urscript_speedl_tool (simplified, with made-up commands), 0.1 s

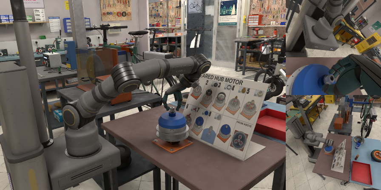R 111 354 952, -1 100 0, -95 -1 30, 26, tips 13 20 105, 18 59 106, 4 59 105. Base. Camera 520, -1 29 96, 100 4 0

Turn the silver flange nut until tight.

speedl(in_tool([0.000, 0.000, 0.000, 0.00, 0.00, 0.00]), a=5)
rq_move(170)
set_thumb([0.000, 0.000, 0.000])
set_index([0.000, 0.000, 0.000])
set_middle([0.000, 0.000, 0.000])
set_base([0.000, 0.000, 0.00])
